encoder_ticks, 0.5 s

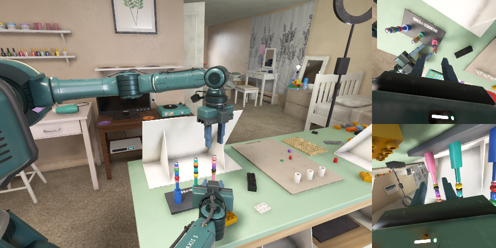R joints 52 15 -75 62 -36 19 -93, 588 94 89, 40 89 -22, -91 40 0, 40. L joints 89 17 -79 54 83 -98 -36, 603 135 222, 0 0 -100, 96 29 0, 40. Torso joints 400. Base. Camera 359 -414 504, 24 91 -35, 96 -26 -1
2644,2219,1196,2759,1639,2264,991,40,3056,2237,1151,2665,2988,937,1639,40,400,0,0,2048

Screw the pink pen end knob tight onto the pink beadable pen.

2629,2335,1192,2890,1638,2257,1012,40,3088,2283,1196,2821,3020,857,1753,40,401,0,0,2048
